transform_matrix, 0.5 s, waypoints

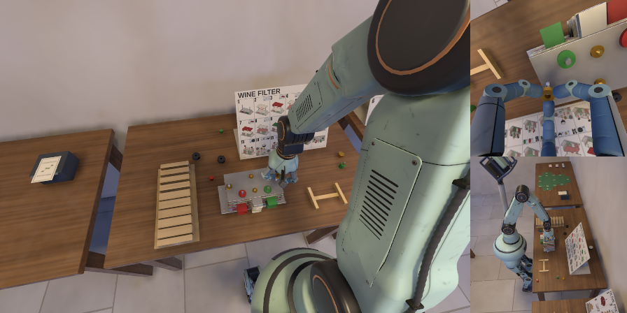R 338 -8 137, 0 0 -100, 76 65 0, 16, tips 0 -18 132, 14 8 132, -12 7 132. Base. Head -10 56. Camera 39 198 754, 55 -10 -83, -17 -98 0
matrix: -0.648 0.762 0.004 0.338 0.762 0.648 -0.001 -0.008 -0.003 0.003 -1.000 0.137; gripper: 0.016; thumb: 0.000 -0.018 0.132; index: 0.014 0.008 0.132; middle: -0.012 0.007 0.132
base: 0.000 0.000 0.000
head: -0.175 0.979

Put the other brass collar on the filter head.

matrix: -0.648 0.762 0.005 0.339 0.762 0.648 -0.001 -0.009 -0.004 0.004 -1.000 0.132; gripper: 0.001; thumb: 0.000 -0.013 0.129; index: 0.007 0.004 0.128; middle: -0.006 0.004 0.127
